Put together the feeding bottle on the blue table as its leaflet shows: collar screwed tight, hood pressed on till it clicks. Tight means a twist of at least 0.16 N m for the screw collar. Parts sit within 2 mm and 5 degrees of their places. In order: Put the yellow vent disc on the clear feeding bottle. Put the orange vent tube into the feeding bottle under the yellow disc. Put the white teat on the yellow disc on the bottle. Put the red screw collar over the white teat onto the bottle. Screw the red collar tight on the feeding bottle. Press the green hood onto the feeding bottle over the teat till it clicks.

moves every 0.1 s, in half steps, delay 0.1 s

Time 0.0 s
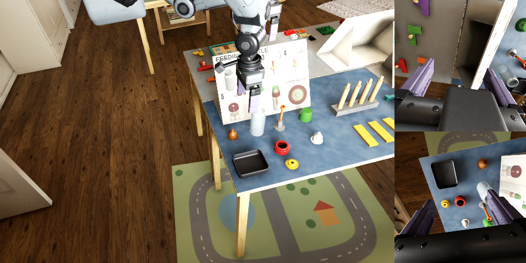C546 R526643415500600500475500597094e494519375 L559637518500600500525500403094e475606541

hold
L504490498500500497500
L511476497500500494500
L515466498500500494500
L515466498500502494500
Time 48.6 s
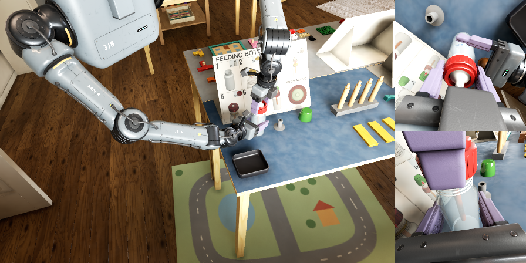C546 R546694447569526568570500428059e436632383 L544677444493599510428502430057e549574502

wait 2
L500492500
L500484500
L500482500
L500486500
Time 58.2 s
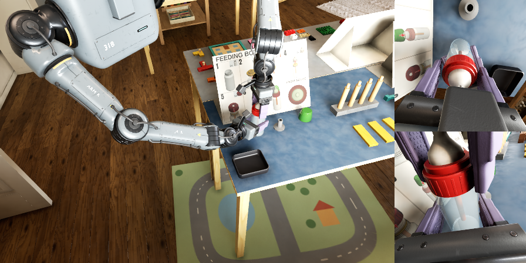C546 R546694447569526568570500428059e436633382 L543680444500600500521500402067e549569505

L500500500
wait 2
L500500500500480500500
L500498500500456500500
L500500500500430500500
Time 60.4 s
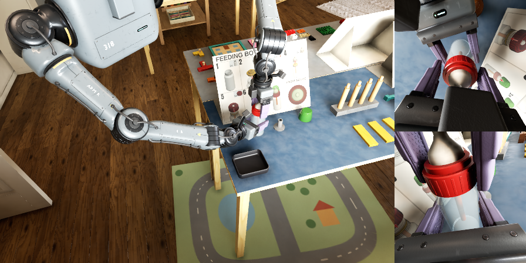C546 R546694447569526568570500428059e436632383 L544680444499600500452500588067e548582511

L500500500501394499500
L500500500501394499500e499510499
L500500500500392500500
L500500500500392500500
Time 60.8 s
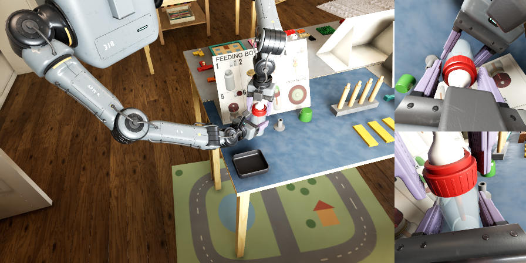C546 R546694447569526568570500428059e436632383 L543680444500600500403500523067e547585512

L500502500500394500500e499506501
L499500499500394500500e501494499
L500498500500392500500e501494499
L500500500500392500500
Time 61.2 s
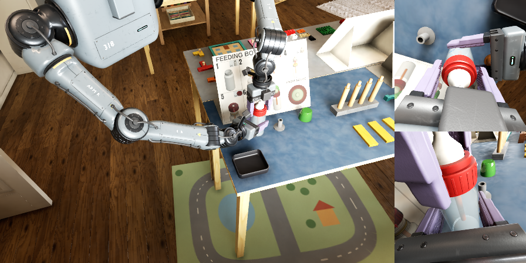C546 R546694447569526568570500428059e436632383 L543680444500600500417500444067e547585512

L500502500500400500482e499506501
L500500500500434500500
L501498499500470500500
hold
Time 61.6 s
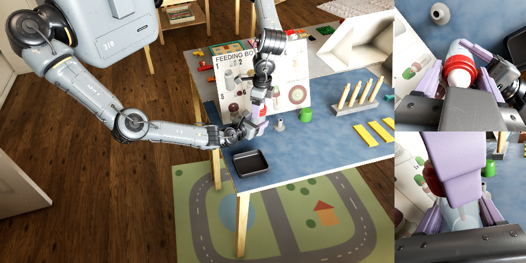C546 R546694447569526568570500428059e436632383 L544680444500600500456500410059e547586512

L500500500499498501500
hold
L499500499500500500500
hold
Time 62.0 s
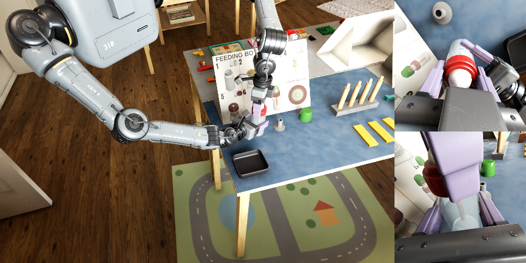C546 R546694447569526568570500428059e436632383 L544680444500600500457500410057e547586512

hold
hold
L500500500499520501500
L500500500499542501500
L499502499500570500500
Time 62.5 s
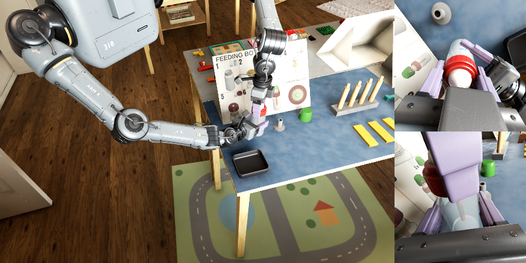C546 R546694447569526567570500428059e436632383 L544680444500600500447500415057e547586512

L499502499500594500500e504486493
L500502500500602500500
L500502500499602501500
L499502499500604500500
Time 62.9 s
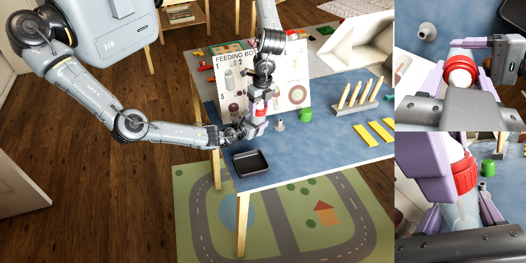C546 R546694447569526567570500428059e436632383 L544680444500600500405500469057e548584511

L499502499500604500500
L499502499500604500500e503488494
L500502500499604501500
L500502500500604500500
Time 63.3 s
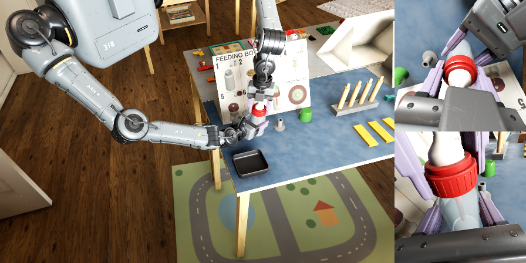C546 R546694447569526567570500428059e436632383 L544681444500600500412500547057e548581510

L499502499500604500500e503486494
L499502499500604500500
L500502500500604500500
L500502500499604501500
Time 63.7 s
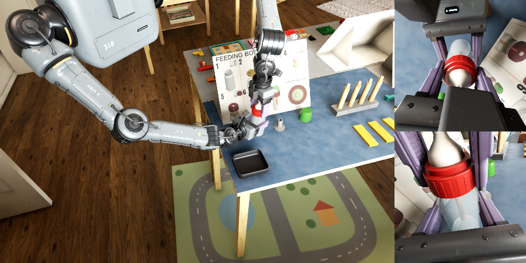C546 R546694447569525568570500428059e436632383 L544681444500600500473500596057e548579509

L500502500499604501500e502484491
L500502500500604500500
L499502499500604500500
L499502501500604500500
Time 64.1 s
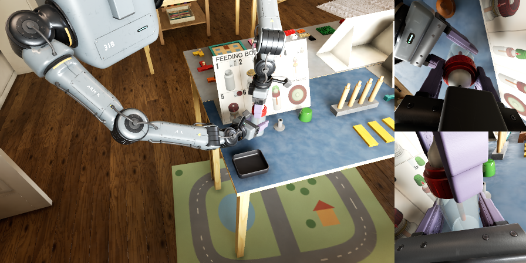C546 R546694447569526567570500428059e436633382 L544681444500600500551500586057e549576507

L500502500500604500500e501484496
L500502500499604501500
L500502500500604500500
L499502499500604500500e501484490
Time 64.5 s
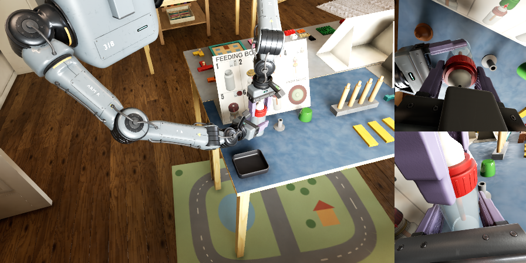C546 R546694447569526567570500428059e436632383 L544681444500600500597500523057e549573506

L499502499500604500500
L500502500499604501500
L500502500499604501500e500502500
L499502499500604500500
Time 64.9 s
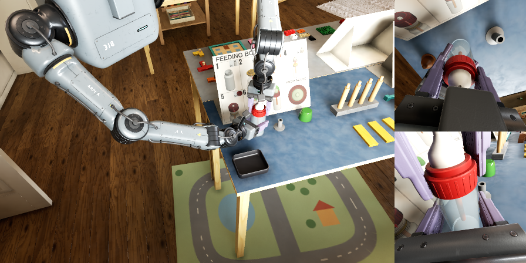C546 R546694447569526567570500428059e436633382 L544681444500600500584500446057e549571505

L497502500500600500515
L500502500499578501510
L500502500499552501500
L500502500500526500500
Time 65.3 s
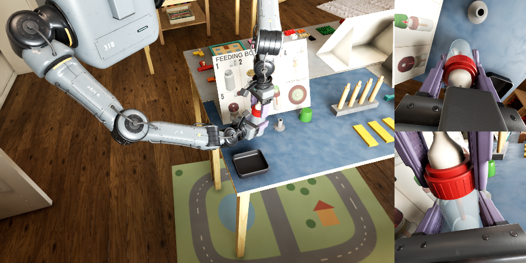C546 R546694447569526568570500428059e436633382 L544681444500600499533500406069e549569504

L500500500500504500500
L500498500500482500500
L499498501500460500500
L499500501500432500500
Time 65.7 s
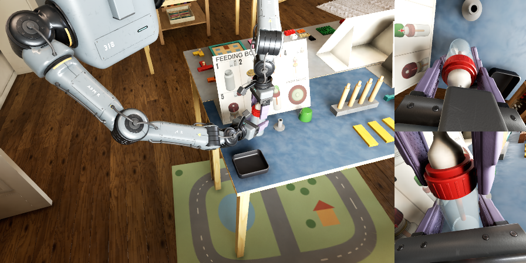C546 R546694447569526568570500428059e436633382 L543681444500600499536500407067e549570505

L500500500500412500500e501510501
L501500499501404501500
L501500499500402500500
L501502501500402500500
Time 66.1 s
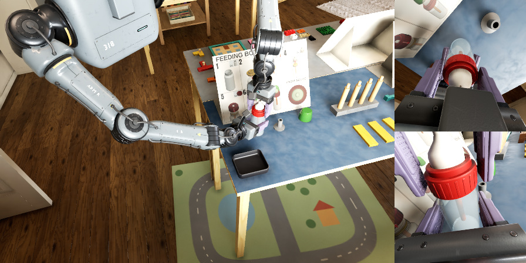C546 R546694447569526568570500428059e436632383 L543681444499600500586500450067e549573506

L499500501500402500500
L500500500500402500500
L500500500500402500500e499510501
L500500500501402501500
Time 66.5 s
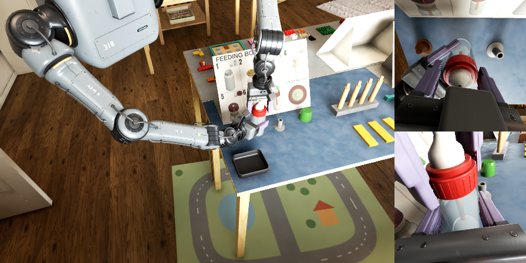C546 R546694447569526568570500428059e436632383 L543681444500600499597500523067e549576508

L501500499500402500500
L500500500501402499500
L500500500501402499500
L500500500500402500500e499510504
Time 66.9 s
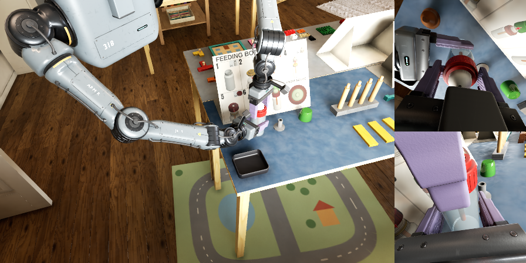C546 R546694447569526568570500428059e436632383 L543681444500600500555500584067e548579509

L500500500500408500482
L500500500500440500500
L500500500500472500500
L500500500500490500500
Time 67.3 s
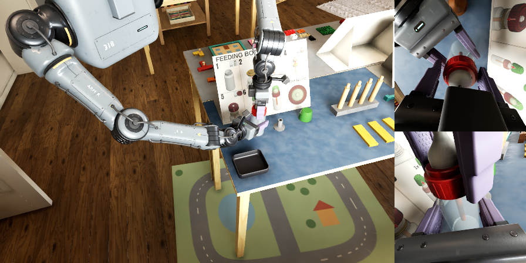C546 R546694447569526568570500428059e436632383 L543681444500600500502500600067e548581510

hold
hold
hold
hold
L500500500500520500500
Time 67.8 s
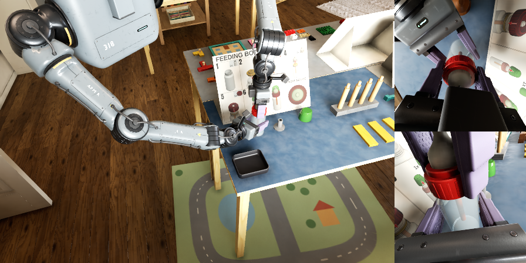C546 R546694447569526568570500428059e436632383 L544681444500600500499500600057e548581510

L500500500500542500500
L500502500500568500500e503486494
L499502499500588500500
L499502499500596500500
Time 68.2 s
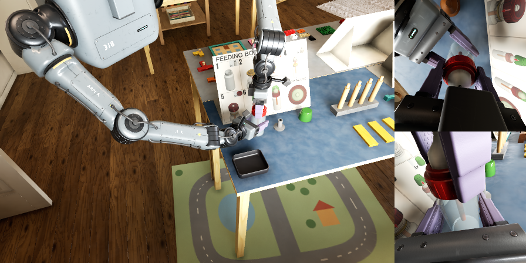C546 R546694447569526567570500428059e436633382 L544681444500600500539500592057e549578509

L500502500500598500500
L500502500499598501500
L500502500499598501500e501486493
L499502499500598500500
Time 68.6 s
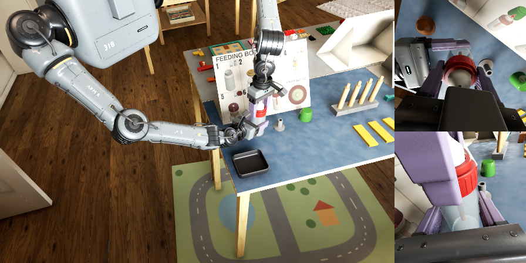C546 R546694447569526567570500428059e436632383 L544681444500600500591500541057e549576508

L499502499500594500500
L499502499500578500500
L499502499500556500500
L500502500499536501500
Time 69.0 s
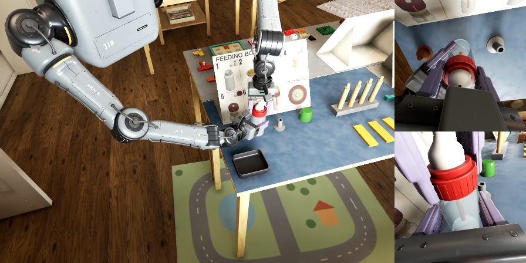C546 R546694447570526567569500428059e436632383 L544681444500600500598500479058e549574506

L497500500500524500500
L499500501500512500500e501490496
hold
hold
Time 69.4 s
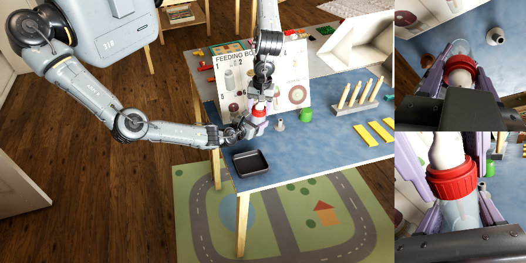C546 R546694447570526567569500428059e436633382 L544681444500600500594500465057e549573506

L499500499500502500490
L500500500500506500500
L500500500500522500500
L499500501500538500500
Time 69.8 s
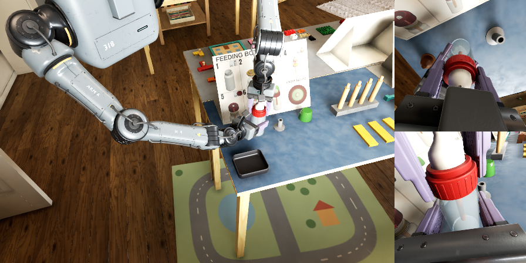C546 R546694447570526567569500428059e436633383 L544681444500600500593500462057e549572506

L499502499500550500500
L497502500499556501500
L497502500500558503500
L496502502501558501500
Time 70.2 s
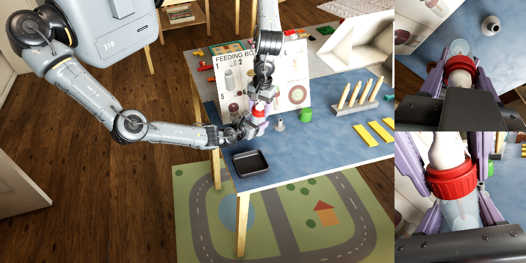C546 R546694446570526566569500427059e435633382 L544681444500600499574499432057e549571505

L494502500500556500500
L496502499500548500500
L499502501500538500500
L500502500500526500500
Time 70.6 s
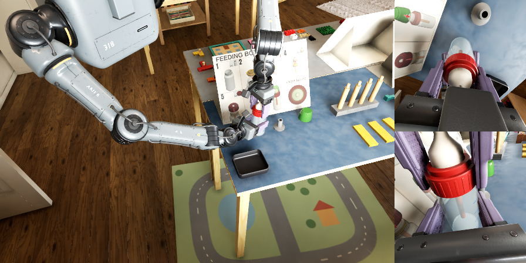C546 R546694447570526566569500427058e436633382 L543682444500600500544500410057e549570504

R497500503500496500504 L500502500500516500500
hold
hold
hold
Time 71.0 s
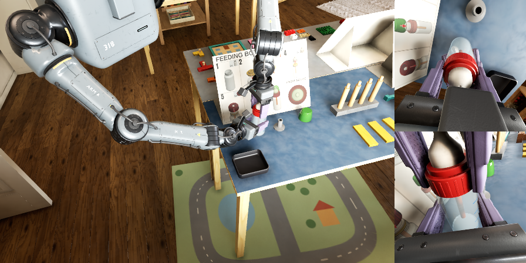C546 R546694447570526567569500428058e436633382 L543682444500600500536500407057e549570504

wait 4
L501500499500502500515
L501500499500504500510
hold
hold
L500500500500498500500
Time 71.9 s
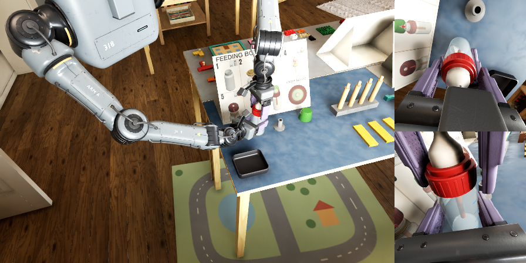C546 R546694447569526568570500429058e436632383 L543682444500600500535500406067e549570504

L500500500500482500500
L500500500500462500500
L500502500500436500500e501502501
L500502500500416500500
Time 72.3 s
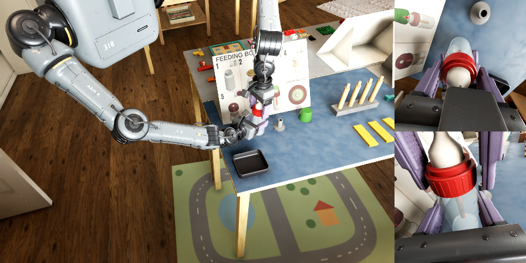C546 R546694447569526568570500429058e436632383 L543682444500600500561500421067e549571504

L500500500500410500500
L499500501500410500500
L500500500500410500500
L500500500500408500500
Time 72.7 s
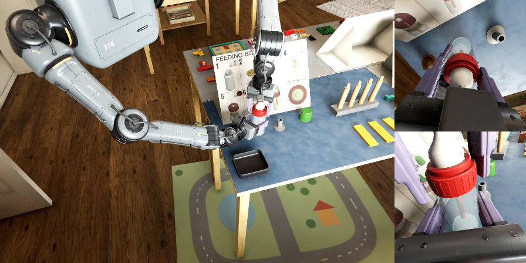C546 R546694447569526567570500428058e436632383 L543682444500600499598500478067e549574506

L500500500500408500500
L500500500500414500482
L500500500500442500500e500500500
L500500500500474500500
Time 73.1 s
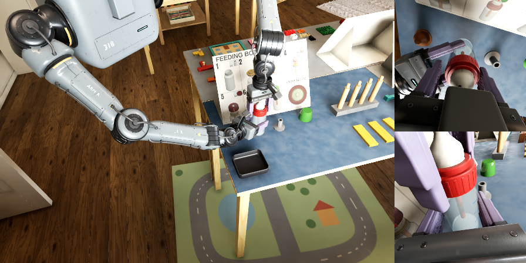C546 R546694447569526567570500428058e436632383 L543682444500600499593500538067e549576508

L501500499500492500500
L497500500501498501500
hold
R503500500
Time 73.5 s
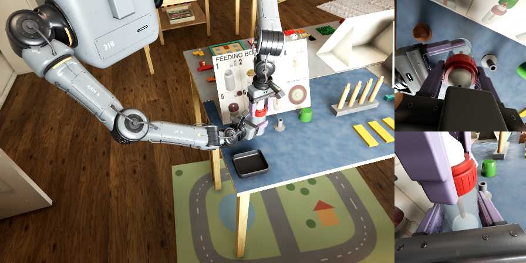C546 R546694447569525568570500429058e436632382 L544682444500600500591500541057e549576507

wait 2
L496502499499520501500
L496502499499540501500
L496500499499552501500
L496500496500556503500
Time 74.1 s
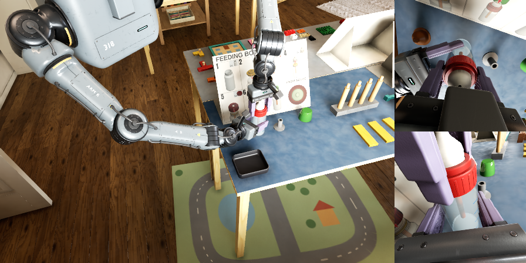C546 R546694446570526566569500427058e435633382 L544682444501600500597499525057e549575507

L494500495499558501500
L496500496499560501500
L496502499499556504500
L497502500499550501500
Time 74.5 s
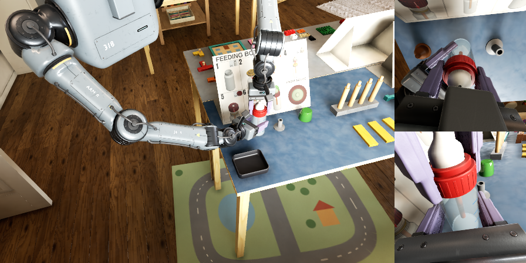C546 R546694446570526566569500427058e435633382 L544682444500600500599500484058e549574507

L494500497499540501500
L497502500500528503500
hold
R500498500501498499500 L499500501501506501500
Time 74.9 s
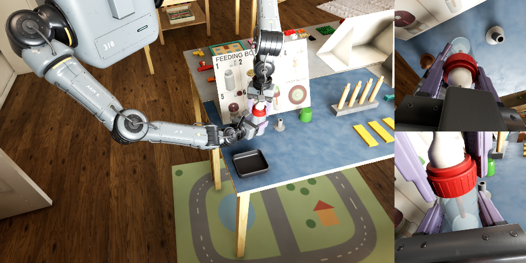C546 R546694447570527567569500428058e436632382 L544682443500600499592500461057e549574506

R500498500 L497500503500504500490
hold
L499502501
hold
